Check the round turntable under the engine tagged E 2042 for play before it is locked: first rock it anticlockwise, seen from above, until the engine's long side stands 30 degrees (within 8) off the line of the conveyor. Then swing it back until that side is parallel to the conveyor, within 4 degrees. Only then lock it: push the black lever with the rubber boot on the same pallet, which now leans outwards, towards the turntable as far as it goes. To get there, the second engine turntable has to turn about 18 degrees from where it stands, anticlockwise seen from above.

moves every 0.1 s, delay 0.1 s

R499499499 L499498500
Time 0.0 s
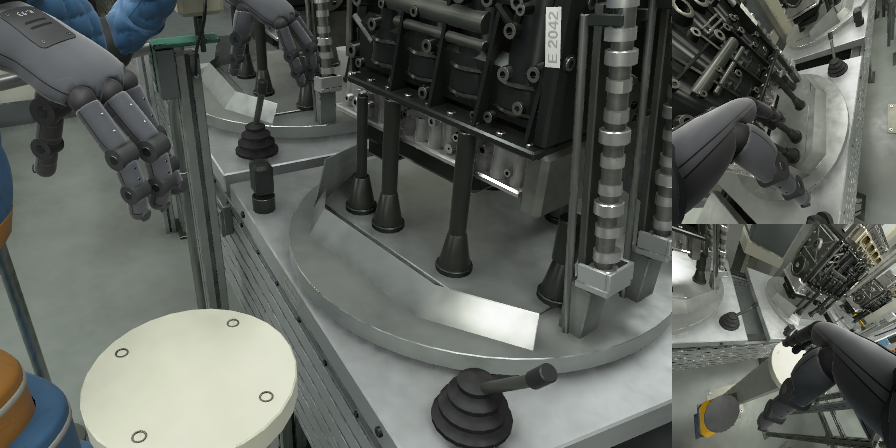C531 R454558363500600500593500463096t517487622i529606624m506607625r482607621e410533300 L476575482500600500407500537096t517513622i529394623m506393625r482393621e402575522

Le504505495
Le509514486
Le512519480
Le514519478
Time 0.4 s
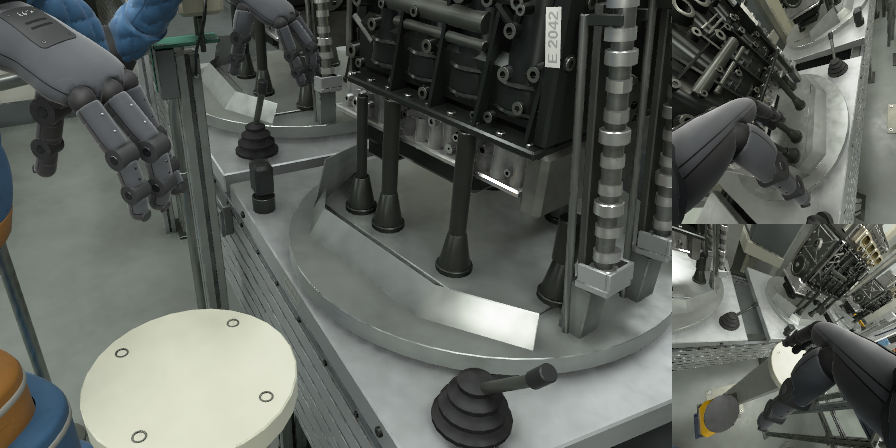C531 R454558362500600500593500463096t517487622i529606624m506607625r482607621e410533300 L476575483500600500407500537096t517513622i529394623m506393625r482393621e403577519

Le515518477
Le515516477
R498498500
hold
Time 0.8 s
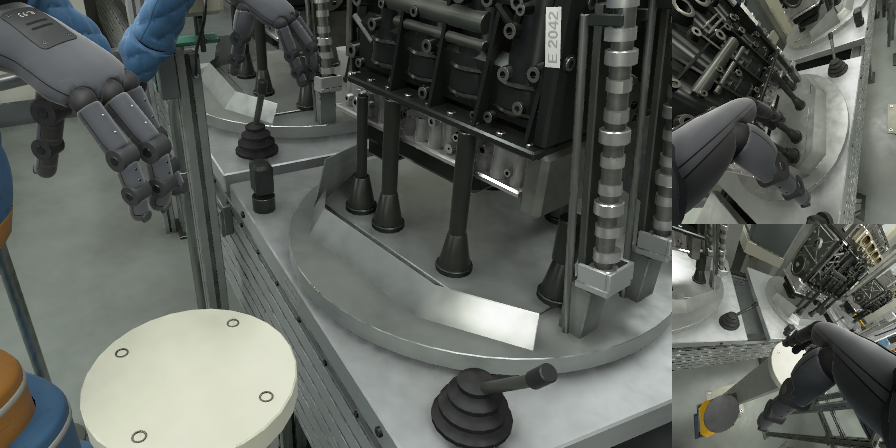C531 R454558362500600500593500463096t517487622i529606624m506607625r482607621e410533300 L476575483500600499407500537096t517513622i529394623m506393625r482393621e409585509

L498499499
hold
hold
hold
R499504499e500491495 L499503500e499501505
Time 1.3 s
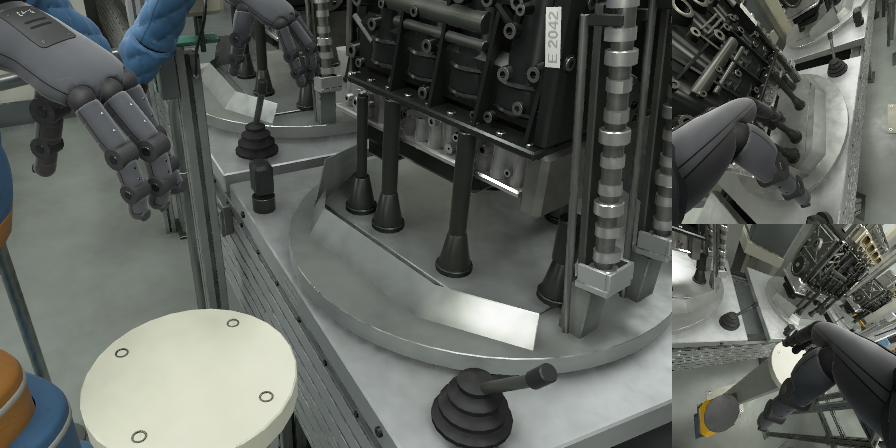C531 R454557363500600500593500463096t517487622i529606624m506607625r482607621e410533300 L476575482500600500407500537096t517513622i529394623m506393625r482393621e409586508

R500512499e501485491 L500511500e495504512
R500519499e502489491 L500518499e493508515
R499520499e504496493 L499519499e493509514
R498515499e504498495 L498516500e494508513
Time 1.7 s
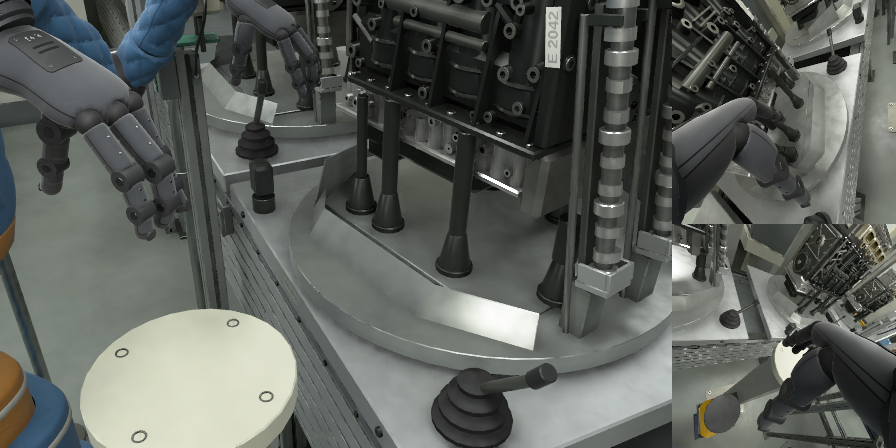C531 R455563362500600500593500463096t517487622i529606623m506607625r482607621e411529297 L476580482500600500407500536096t517513622i529394623m506393625r482393621e407588512

R497507500e502494497 L498508500e495502511
Re499491499 Le497497508
L497497500
R498499500
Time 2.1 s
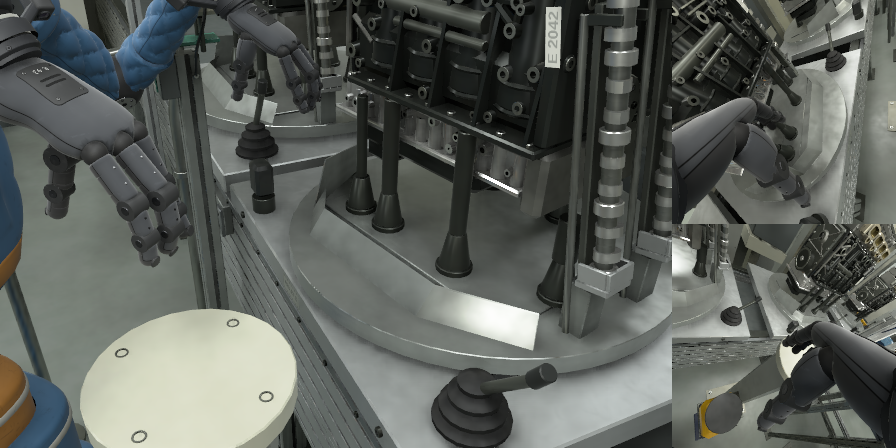C531 R454567362500600500593500463096t517487622i529606623m506607625r482607621e412526296 L476585482500600500407500536096t517513622i529394623m506393625r482393621e405589516

hold
hold
L502502498500498499500t500495501i499505501m500506500r501506500
L505505496499495498500t500489502i499511501m500511500r501511500
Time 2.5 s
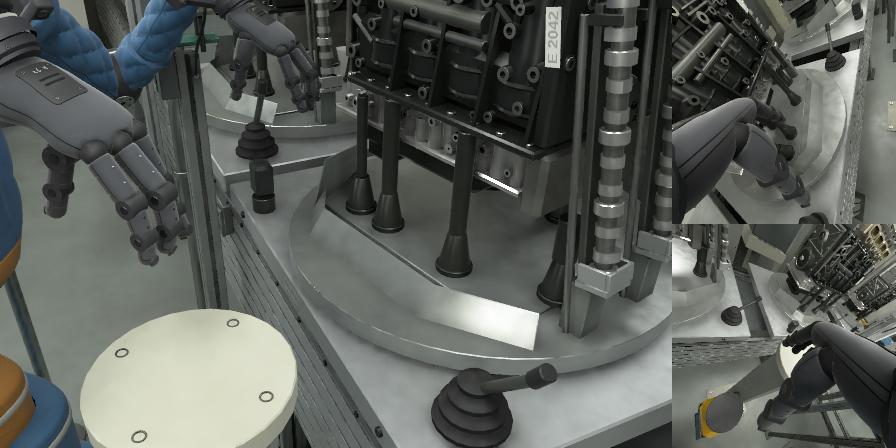C531 R454568363500600500593500463096t517487622i529606623m506607625r482607621e412526296 L476585482500600500407500536096t517513622i529394624m506393625r482393621e404589517

L509508493499491498500i499511501m500512500r501512500
L513512490498487497500t500488500i499512500m500512500r501512500
L517516488498484496500t500489500i499512500m500512500r501512500
L519518487498482496500t500490500i499512500m500512500r501512500
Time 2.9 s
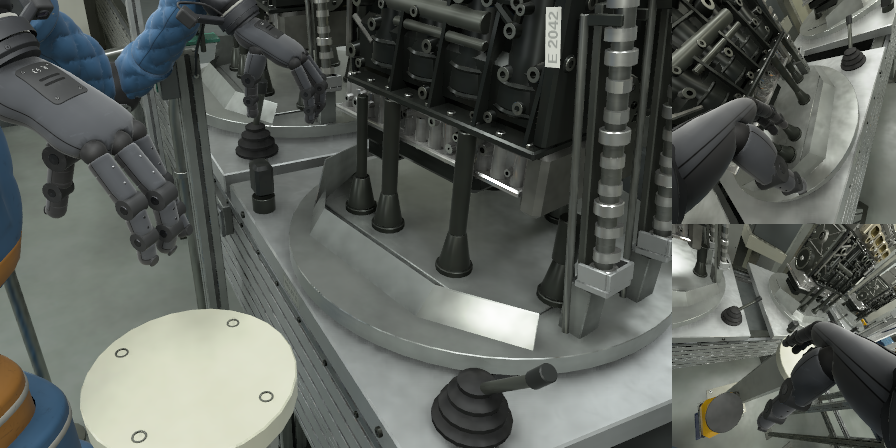C531 R454568363500600500593500463096t517487622i529606623m506607625r482607621e412526296 L481590479504600498402504521074t517499624i528409625m506408625r483408621e404592514

L519519487497482496500t500488500i499512500m500512500r501512500
L519519487497482495500t500488500i499512500m500512500r501512500
L519520487498481496500t500490500i500505500m500506500r500505500
L519520487498481496500t500493500i500505500m500505500r500505500
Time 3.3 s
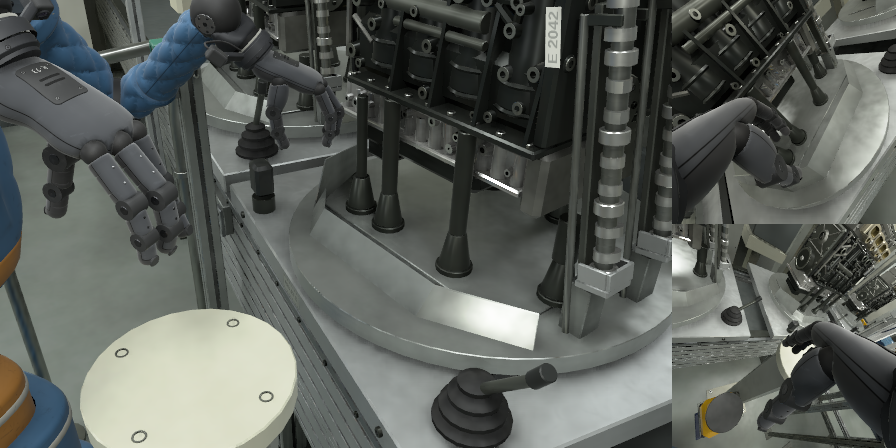C531 R454568363500600500593500463096t517487622i529606623m506607625r482607621e412526296 L491599473510599496401510493046t517485624i526424625m506423625r485423621e406597508

L517521489498482497500t500498500m500503500r500503500
L515521491497483499500t500501500i500501500m500501500
L512523494497484502500t500496499i500504499m500502499
L509525496497485504500t500498500i500501500m500501500
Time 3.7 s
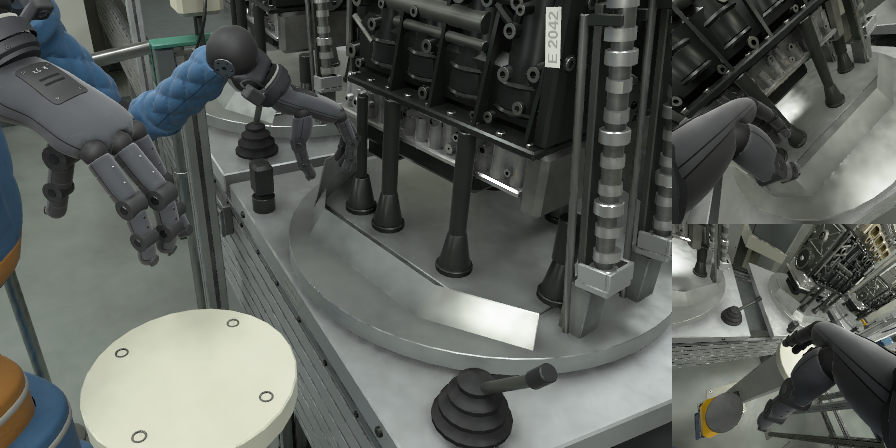C531 R454568363500600500593500463096t517487622i529606623m506607625r482607621e412526296 L498609469513599495406511466040t517482624i526426625m506426625r485426621e410603499

L505525499497487505500t500496500i500503500
L502525502497489507500t499500500i500499500
L500525503497490508500i500499500
L499526503497491508500t500501500
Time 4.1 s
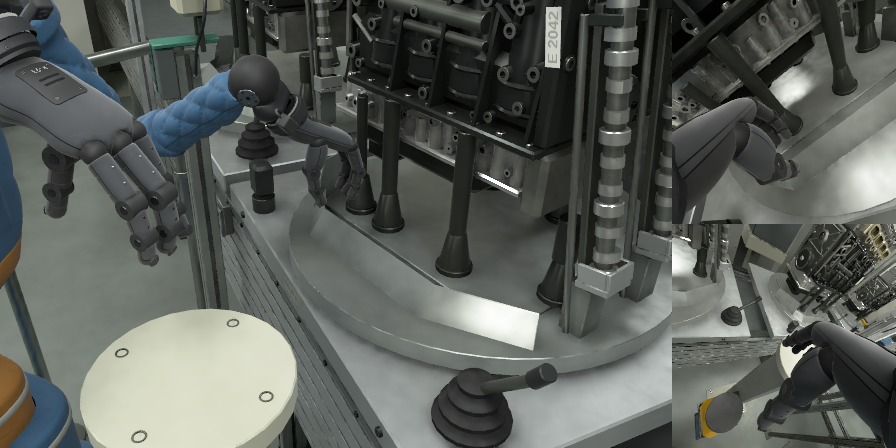C531 R454568363500600500593500463096t517487622i529606623m506607625r482607621e412526296 L501621469505600492414500449035t517479624i526428625m506427625r485426621e412606491

L497525501498494506500
L496522499499496503500
L495518497
L495513497
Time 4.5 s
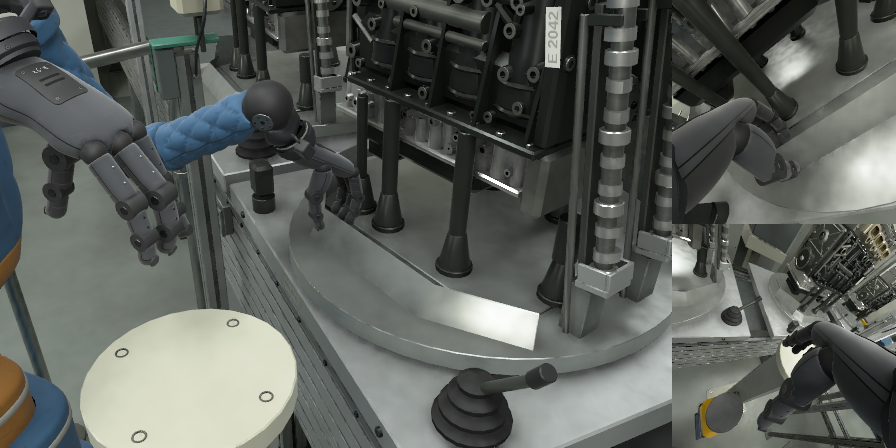C531 R454568363500600500593500463096t517487622i529606623m506607625r482607621e412526296 L499632469498599489419492442036t517480624i526427625m506427625r485426621e411608487

L497506499
hold
hold
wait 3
L498497499
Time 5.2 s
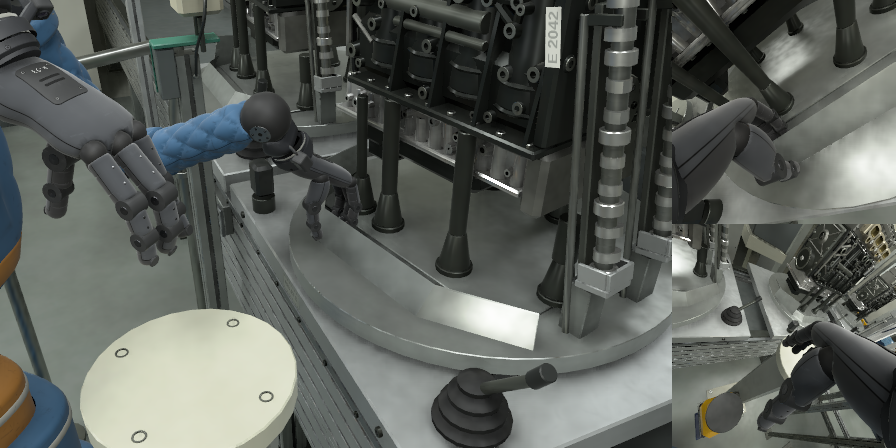C531 R454568363500600500593500463096t517487622i529606623m506607625r482607621e412526296 L499635469498599490419492442036t517480624i526427625m506427625r485426621e409609486

L498496499
hold
L499498500
hold
Lt500498500i500502500m500502500r500502500
Lt500495500i500505500m500505500r500505500
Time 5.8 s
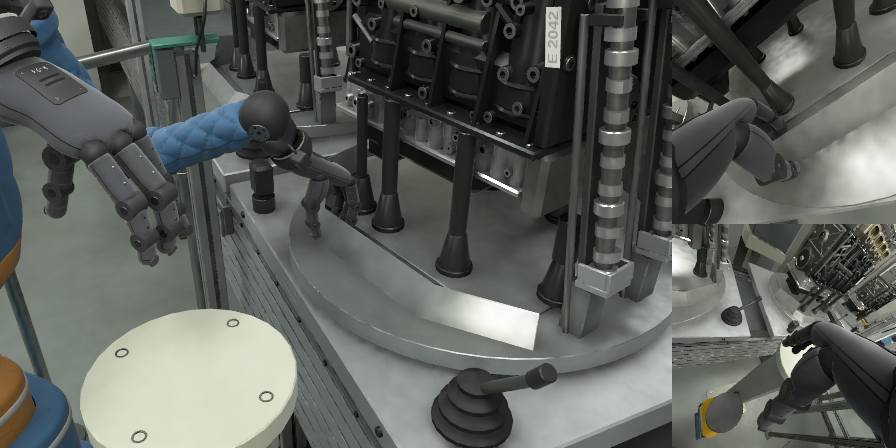C531 R454568363500600500593500463096t517487622i529606623m506607625r482607621e412526296 L498634469498599490419492442036t517480624i526427625m506427625r485426621e409609486

Lm500505500
Lt500495500i500505500m500505500r500505500
Lt500496500i500505500m500505500r500505500
Lt500496500i500505500m500505500r500505500
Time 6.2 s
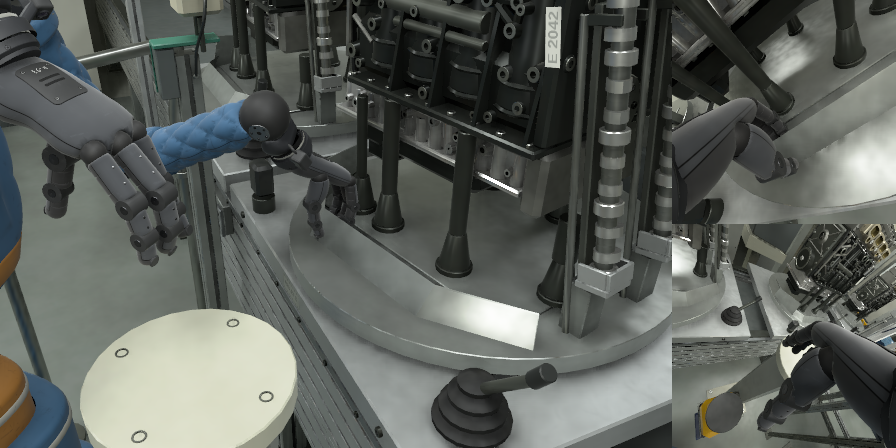C531 R454568363500600500593500463096t517487622i529606623m506607625r482607621e412526296 L498634469498599490419492442025t517474624i525433625m506432625r486432621e409609486

Lt500496500i500505500m500505500r500505500
Lt500496500i500505500m500505500r500505500
Lt500496500i500505500m500505500r500505500
Lt500496500i500505500m500505500r500505500
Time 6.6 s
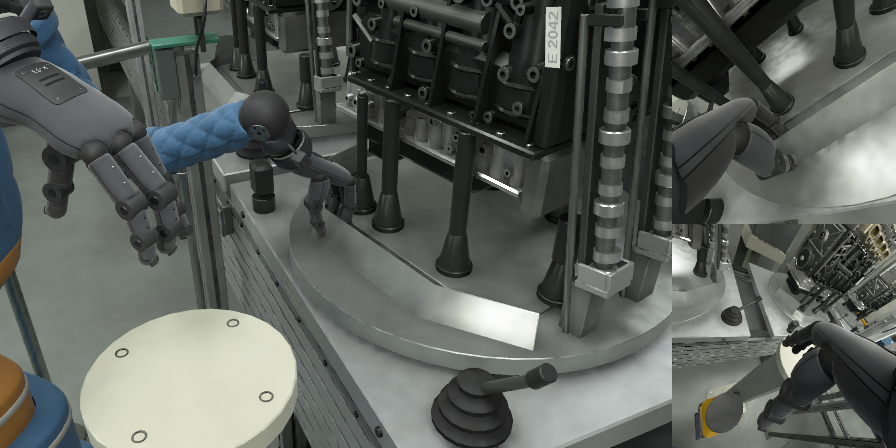C531 R454568363500600500593500463096t517487622i529606623m506607625r482607621e412526296 L498634469498599490419492442015t517470624i525439625m506439625r486438621e409609486

Lt500495500i500505500m500505500r500505500
Lt500495500i500501500m500505500r500505500
Lt500495500m500505500r500506500
Lt500495500i500500499m500505500r500501500
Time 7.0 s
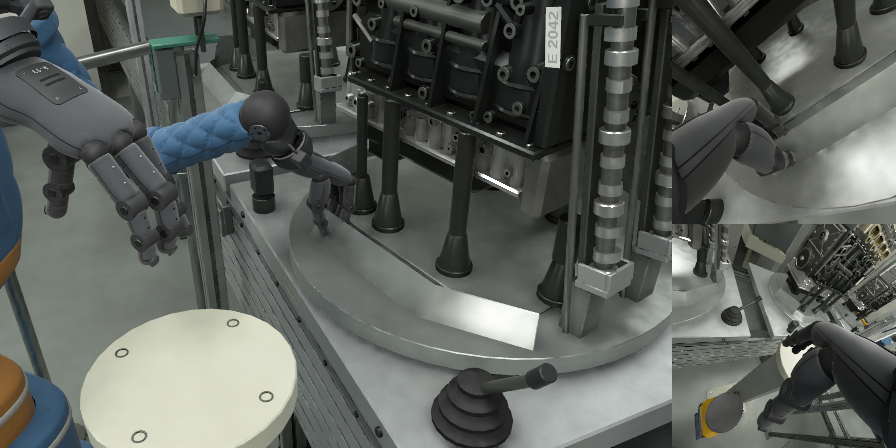C531 R454568363500600500593500463096t517487622i529606623m506607625r482607621e412526296 L499634469498599490419492442005t517464624i525441625m506444625r487443622e409609486

Lt500495500m500501500r500500499
Li500501500m500502499r500502499
Lt501489496i499508498m500505497r500503499
Lt503477489i499515494m500510495r500505498
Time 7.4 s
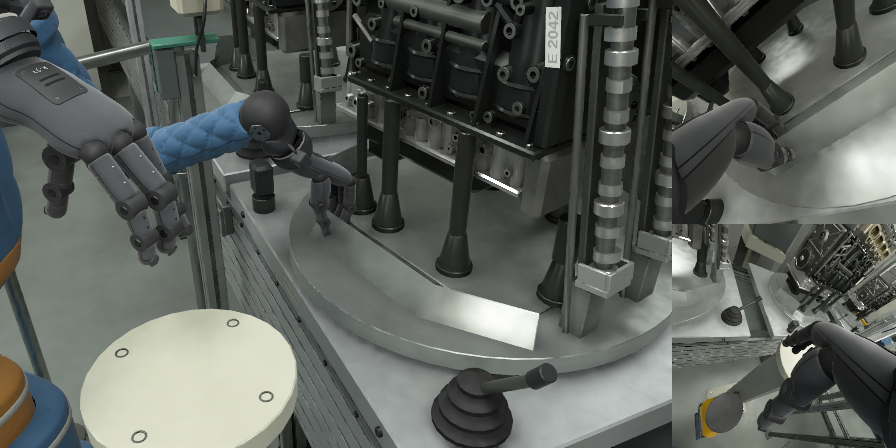C531 R454568363500600500593500463096t517487622i529606623m506607625r482607621e412526296 L498634469498599490419492442001t517460624i525441625m506445626r487443622e409609486

Lt505468482i498521491m500513493r501507497
Li499518492
L498497498i499518492m500513493
L498497497501499500500
L498497494501498499500t505471484
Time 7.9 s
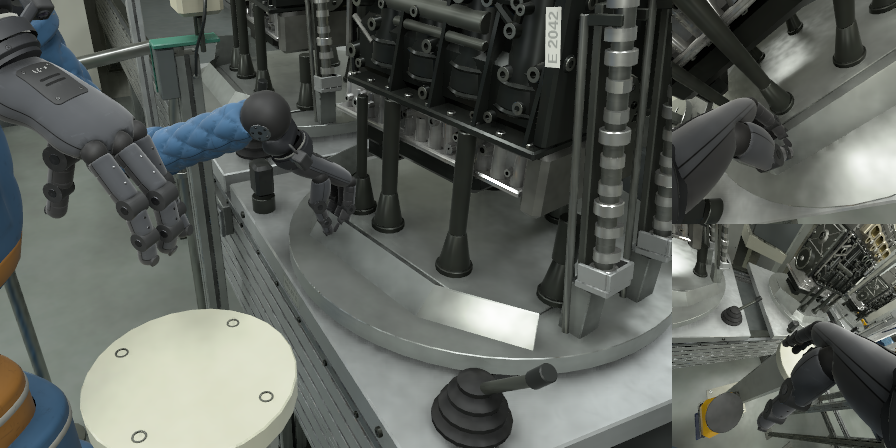C531 R454568363500600500593500463096t517487622i529606623m506607625r482607621e412526296 L498634469497599489419491442000t517457622i524444624m506446625r487444621e409609486

L498497490500497498500
L498497486500496498500
L499497481500495499500t505471484m500512494r501506497
L500497476499495499500
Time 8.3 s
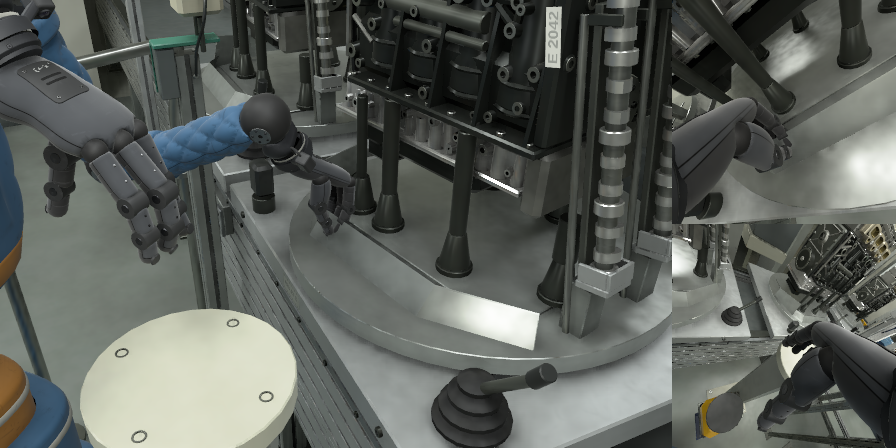C531 R454567363500600500593500464096t517487622i529606623m506607625r482607621e412526296 L499635468499599490423492437000t515456622i524444624m506445626r487442622e410610484

L502497473499495498500
L503496472499496497500
L504496471499496497500
R499499499 L504496473500495497500
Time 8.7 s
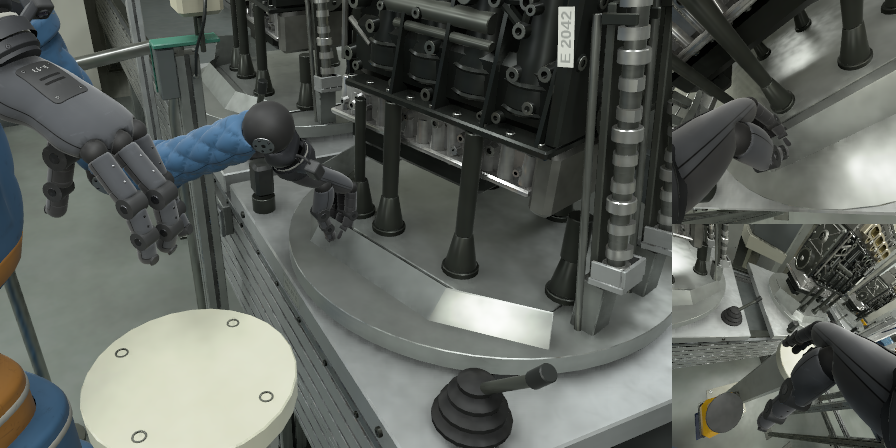C531 R454567363500600500593500463096t517487622i529606623m506607625r482607621e411526295 L500635462501599489429492430000t512454620i524442624m506444626r486441622e412611478

L505496474500495497500
L505496477500495498500
L505496478500495498500
R498499499 L505496480501496497500
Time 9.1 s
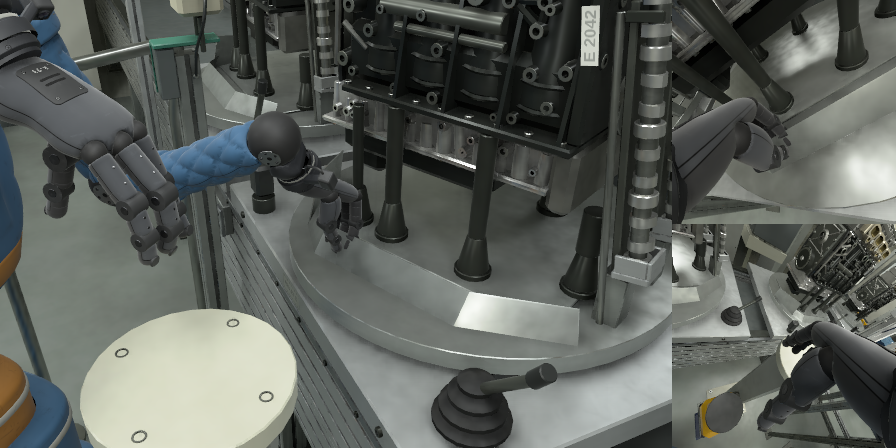C531 R454568363500600500593500463096t517487622i529606623m506607625r482607621e411526295 L502635454503599488437493423000t513454621i524442624m506445626r486442622e416612471

L505496481501496497500
L505496482500497498500e509498489
L504496484500498498500
L503496486
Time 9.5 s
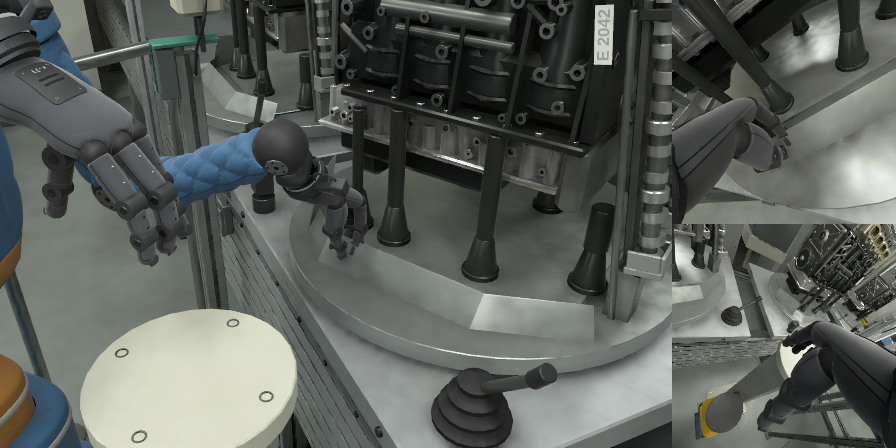C531 R454568363500600500593500463096t517487622i529606623m506607625r482607621e411526295 L504635450505599488442493418000t512454621i524442624m506445626r486442622e419611465

L502496489501500498500
hold
L500496493
hold
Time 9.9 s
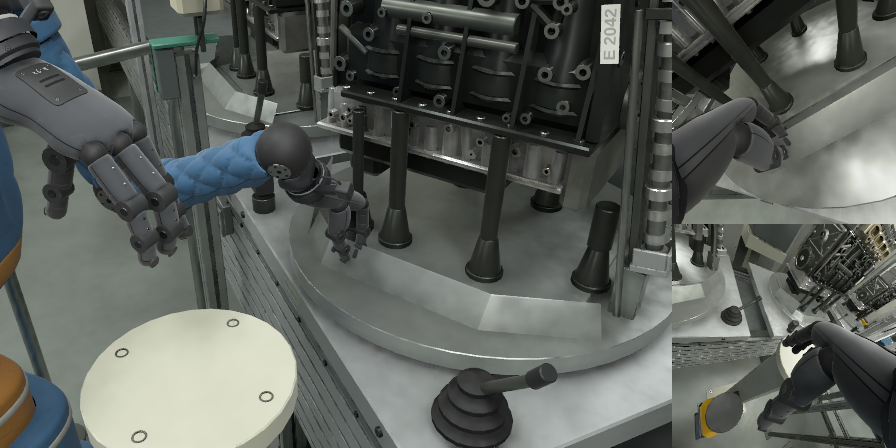C531 R454568362500600500593500463096t517487622i529606623m506607625r482607621e411526295 L505635448505599488444493417000t513454621i525442624m506445626r487443622e420611464

hold
L500496495
L500496497501502498500
L499496500501503498500
L498496504501504499500r500506498
R499498500 L496496509501505499500
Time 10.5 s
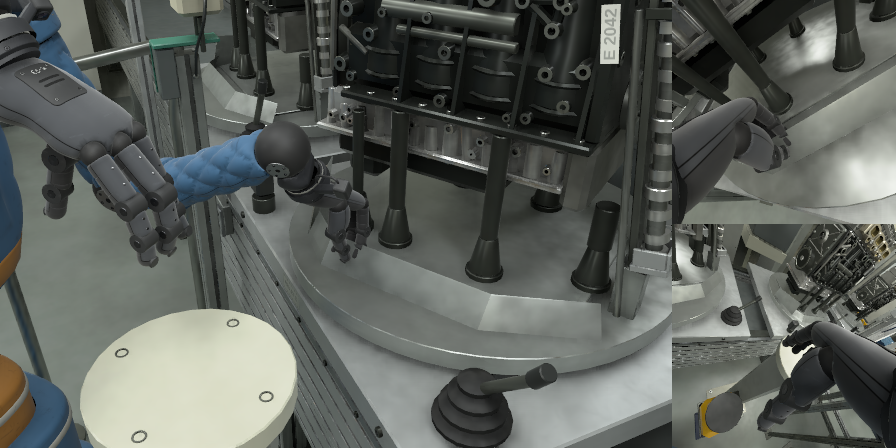C531 R454568362500600500593500463096t517487622i529606623m506607625r482607621e411526295 L505635449505599487442493419000t513455621i524442624m506446626r487443621e419611464

L495496513502506499500
L493496518503506500500
L492496521503505500500r500505498
L492497524503505500500
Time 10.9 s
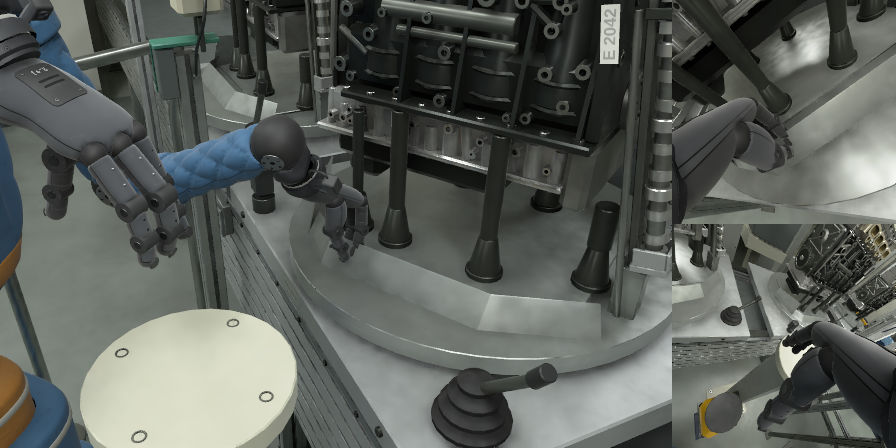C531 R454568362500600500593500463096t517487622i529606623m506607625r482607621e412526296 L504634451503599486434492425000t520457622i524444624m506448625r487447620e417611469

L492497527503505500500
L492497528503504500500
L492497528503504501500
L494498527503505501500
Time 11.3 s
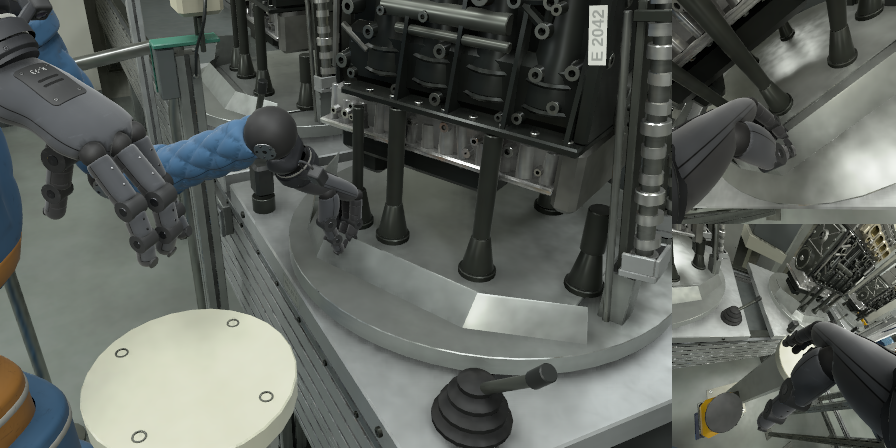C531 R454568362500600500593500464096t517487622i529606623m506607625r482607621e412526296 L501634457501599486427492432000t522458622i524445624m506449625r487448620e414611475

L495498525503505500500
L496497523503505500500
L497498522503505501500
L497498522503505500500
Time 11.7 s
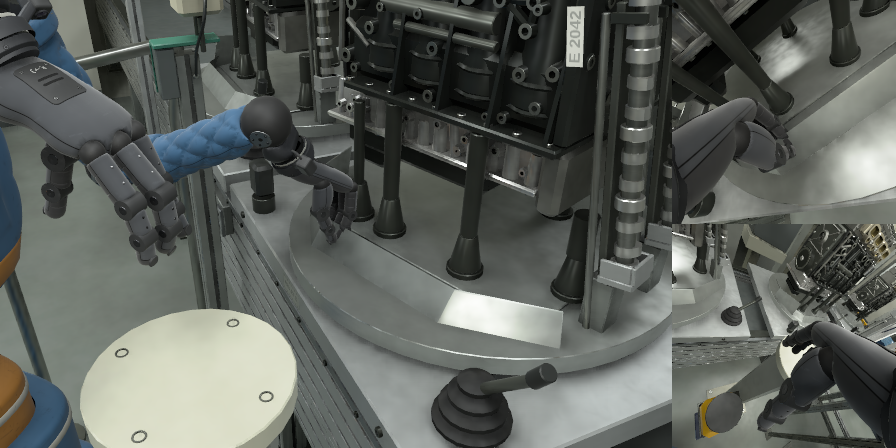C531 R454567362500600500593500464096t517487622i529606623m506607625r482607621e412526296 L499634464498599488421491439000t522458622i524445623m506448625r487447620e411610482

R499499501 L498497523503505500500
L498497524503505501500
L498498525504505501500e498492519
L499498526504505500500
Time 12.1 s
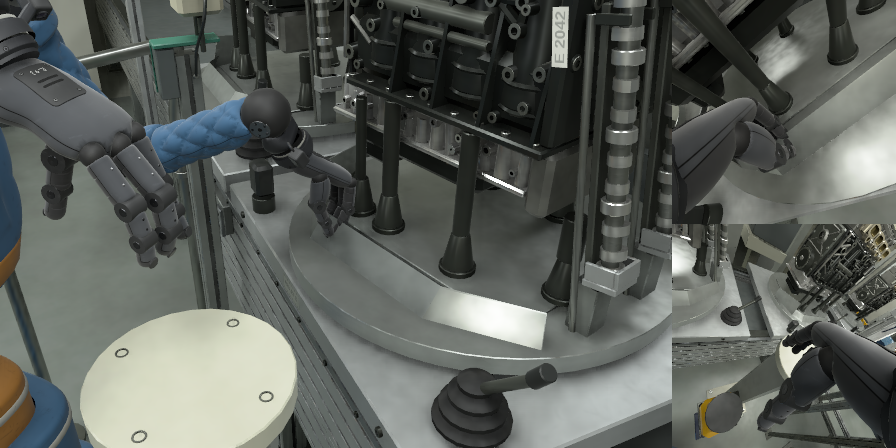C531 R454568362500600500593500463096t517487622i529606623m506607625r482607621e412526296 L498634469495599488416490447000t522458622i524445623m506449625r487447620e409609488

L499497526504505500500
R499499501 L500497526504505501500
L501497526504505501500
L501497525504505500500
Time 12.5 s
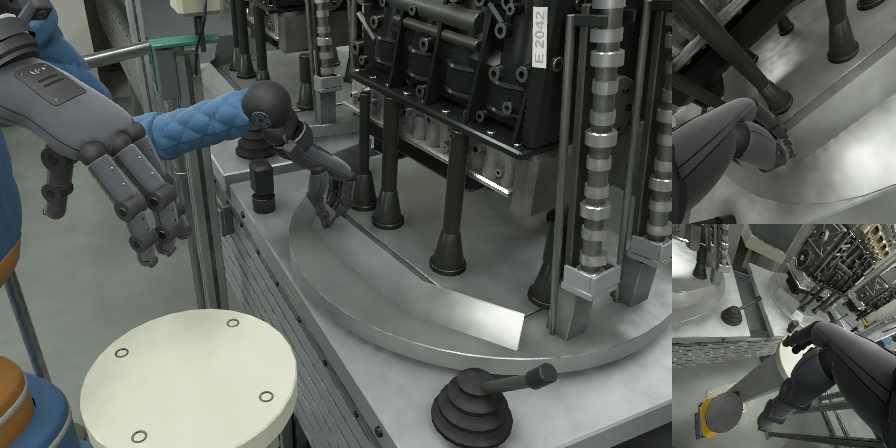C531 R454568362500600500593500463096t517487622i529606623m506607625r482607621e412526296 L497634475492599491411489456000t522458622i524446623m506448625r487447620e407606494

L502497524504506500500
L502497523504505500500
L503497522504504500500
L503497519503504500500
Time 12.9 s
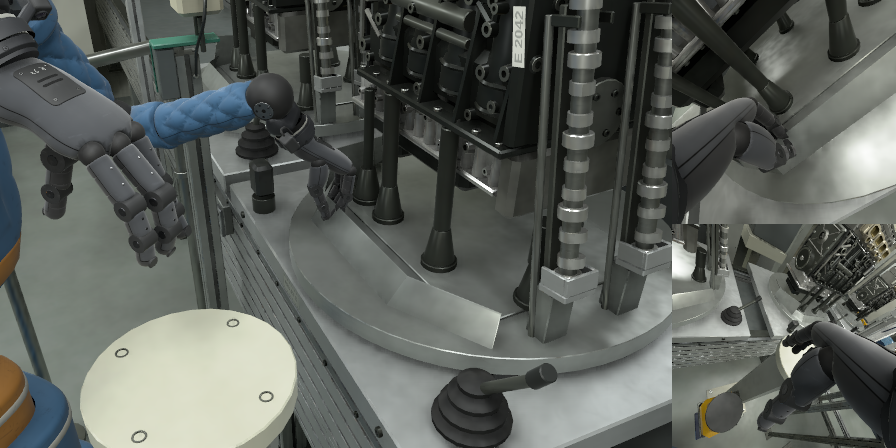C531 R454568362500600500593500463096t517487622i529606623m506607625r482607621e412526296 L497634482490599493407489464000t522458622i524446623m506448625r487446621e406603499

L503498514503503500500
L503498514504501499500
L503498514503500499500
L502498514503500499500
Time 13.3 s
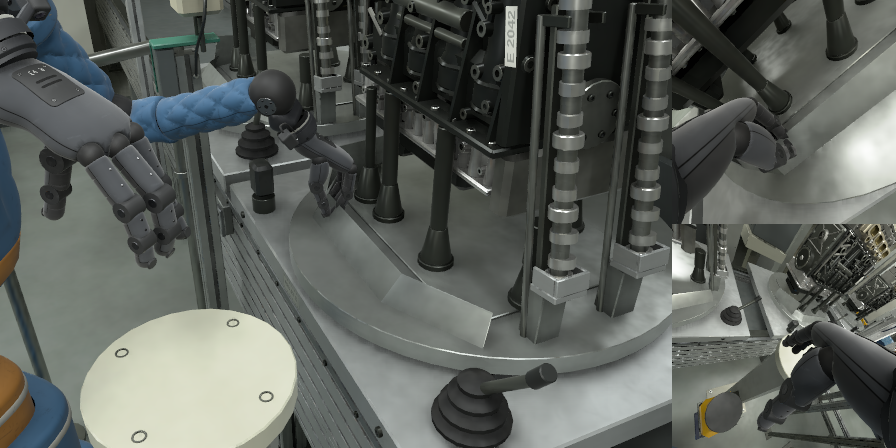C531 R454568362500600500593500463096t517487622i529606623m506607625r482607621e411526296 L498634484489599494406488469000t522458622i524446623m506449625r487447620e406601502

hold
hold
Lt500469483
L503498513
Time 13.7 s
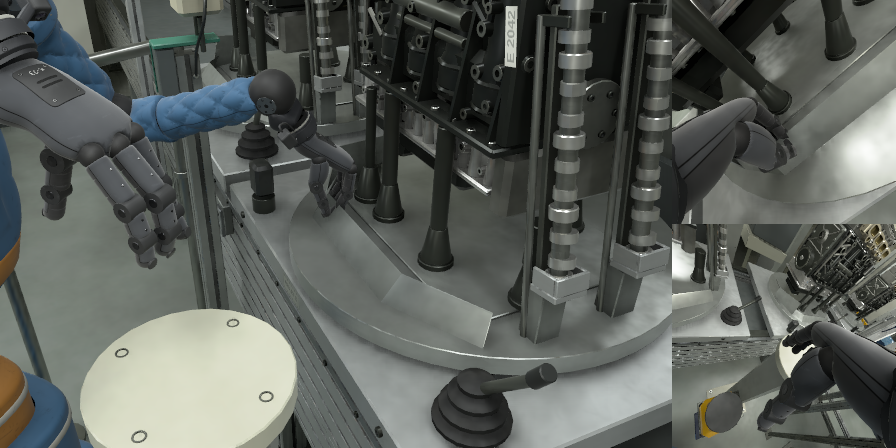C531 R454568362500600500593500463096t517487622i529606623m506607625r482607621e411526296 L498634484489599494405488470000t523458622i524446623m506449625r487447620e406601502

hold
hold
L502497508502496498500t500473487i499514494m500508495
L502496504502493498500t499488496i500506498m500503498r500501500
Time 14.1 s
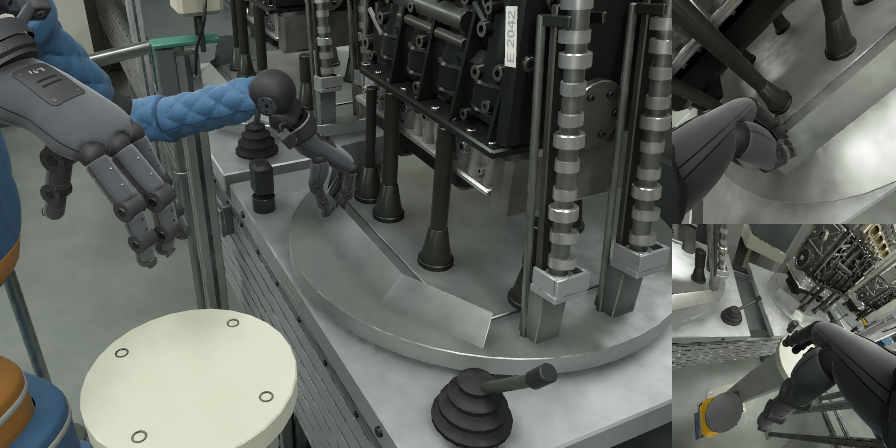C531 R454568362500600500593500463096t517487622i529606623m506607625r482607621e412526296 L498634484489599494406488470000t523459623i524446623m506449625r487447620e406601502

L502495499501492498500t500501500i500499500m500499500r500500499
L501493496501493498500r500499500
L503489495t501501499i500498499m500499499r500499499
R499498499 L504485496t501501499i500498499m500499499r500499499
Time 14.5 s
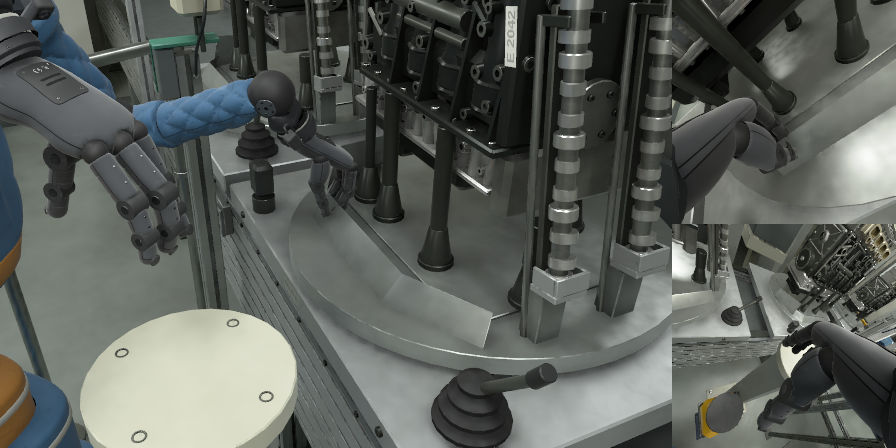C531 R454568363500600500593500464096t517487622i529606623m506607625r482607621e412526296 L498633483491599494409490460000t523461623i524444624m506446626r487444621e407603500

L505480497t500504500i500496500m500497499r500497499
L505475495t497511501i501489501m500488499r500496498
L504468489t495516501i502482500m500480499r499490499
L503466482t495519501i502480501m500480499r499486500
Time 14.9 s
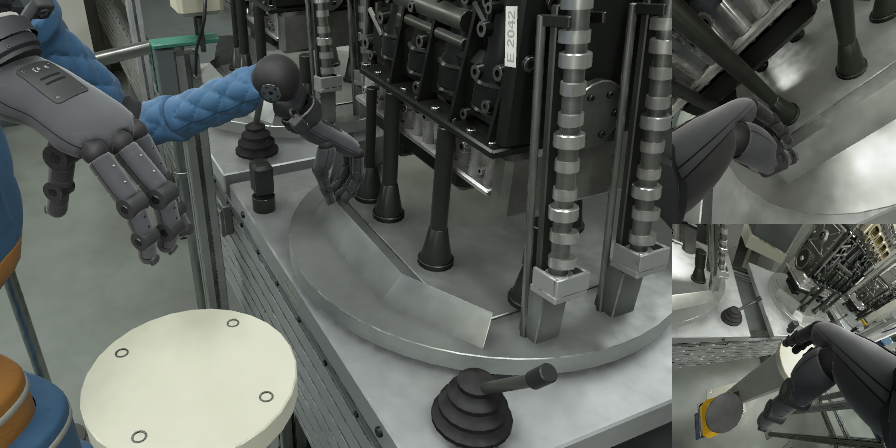C531 R454567363500600500593500463096t517487622i529606623m506607625r482607621e412526296 L501625481492600494409490460014t522467623i525436624m506438625r486440620e411602499

R499500499 L506468471500503499500t496520500i502482500m500483499r499484501
L508473462501507497500t498520500i502484500m500486499r498481501
L510479455501510496500t499514500i501490500m500490500r499485501
L512484451501512496500i500496500r499489500
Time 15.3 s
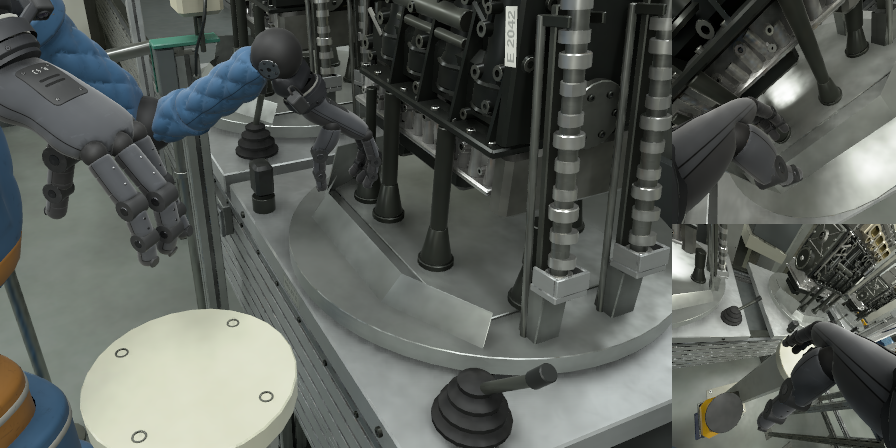C531 R454568362500600500593500463096t517487622i529606623m506607625r482607621e411526295 L504613468495600496406493466060t517491624i527413624m506415624r484419621e421600495

L513487449501513496500
L513487449500513495500
L513487449500513495500
L513487449501513495500
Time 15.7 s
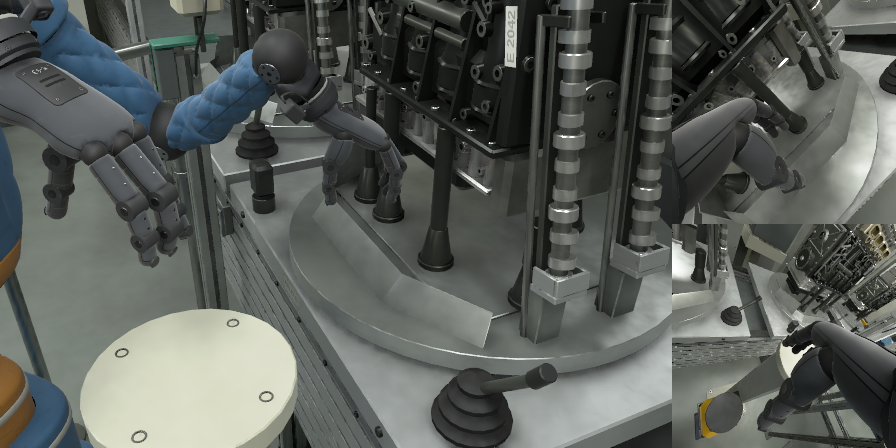C531 R454568362500600500593500463096t517487622i529606623m506607625r482607621e412526296 L510608446500600498401500485068t517496624i527411625m506411624r484411621e432599486

L513487449501513495500
L513487450500513495500
L515487450500513495500
L516488450500513495500
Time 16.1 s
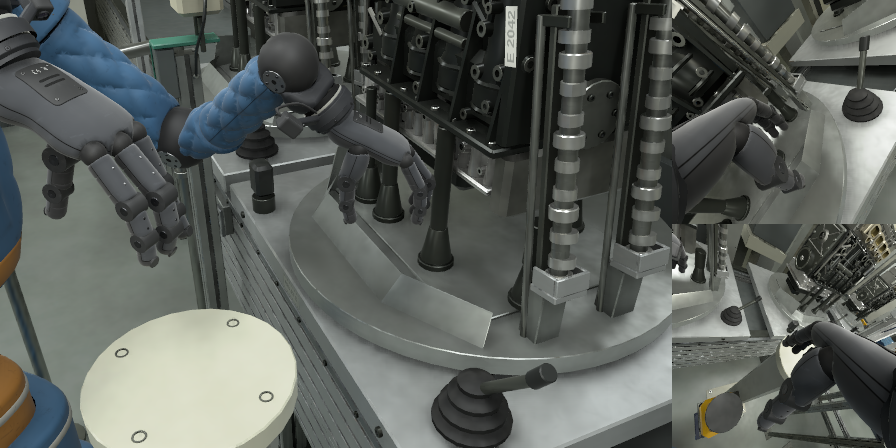C531 R454568362500600500593500463096t517487622i529606623m506607625r482607621e412526296 L517603423507600499400507505068t517496624i527411625m506411624r484411621e441597474

L516490450499513495500
L517492451499512496500
L519493452499512496500
L521493452499513496500
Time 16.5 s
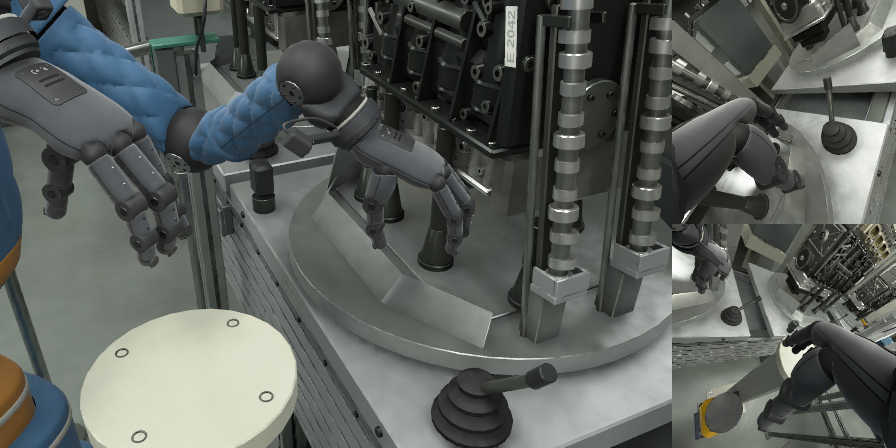C531 R454568362500600500593500463096t517487622i529606623m506607625r482607621e411526296 L525599401512599497404512524068t517496624i527411625m506411624r484411621e448593461

L522495452498513496500
L522496453498512496500e515478473
L523497453498512496500e518472477
L524497454497512496500e516469473
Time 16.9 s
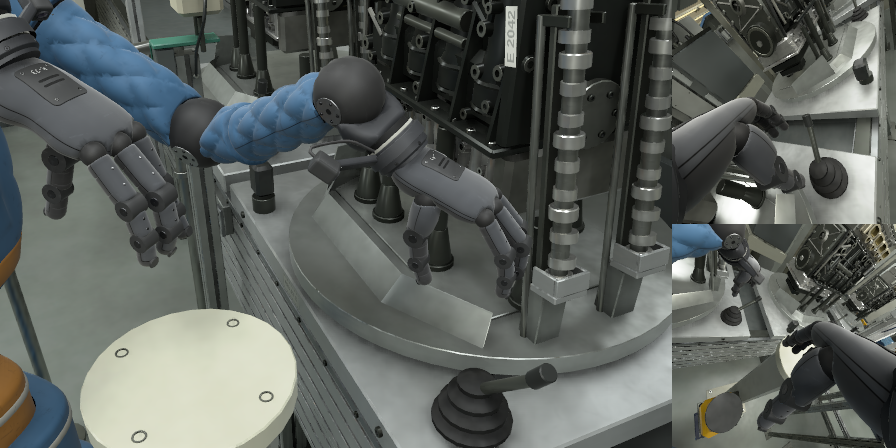C531 R454568362500600500593500463096t517487622i529606623m506607625r482607621e412526296 L535598380516598493411518541068t517496624i527411625m506411624r484411621e455584449

L523501457497511497500
L519506460498511497500
L513519471498508497500e505477475
L508530485498505498500
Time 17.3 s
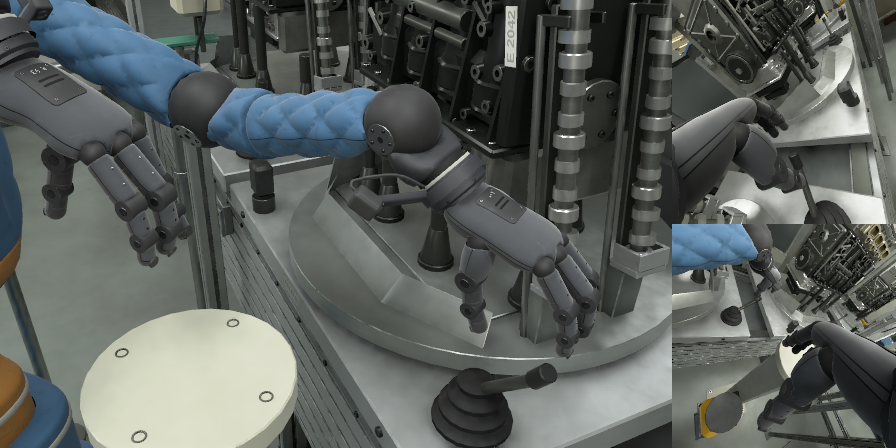C531 R454568362500600500593500463096t517487622i529606623m506607625r482607621e411526296 L545600361518598487420522556068t517496624i527411625m506411624r484411621e460571435

L503536498
R499498501 L498535502
L497528504
L497518503
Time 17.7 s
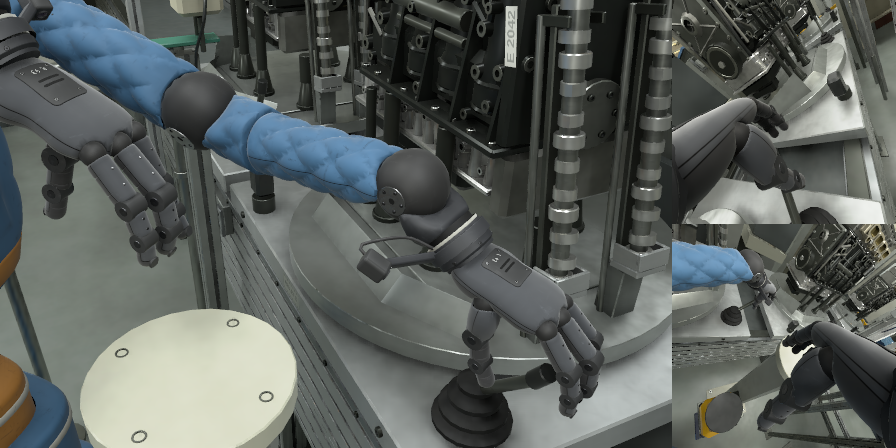C531 R454568362500600500593500463096t517487622i529606623m506607625r482607621e412526296 L546615359519597486422524558068t517496624i527411625m506411624r484411621e459570431

L497508502
hold
L498499501
hold
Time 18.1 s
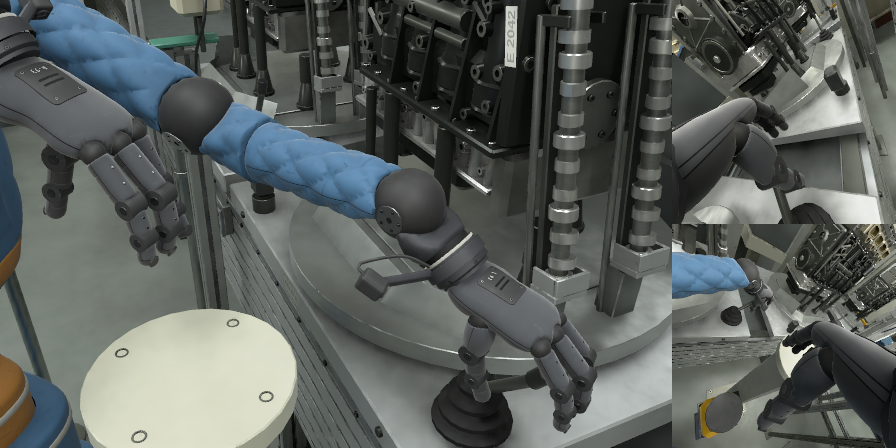C531 R454567362500600500593500463096t517487622i529606623m506607625r482607621e412526296 L546619360519597486422524557068t517496624i527411625m506411624r484411621e458571430

L498498501
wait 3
L497498502
hold
L497498502
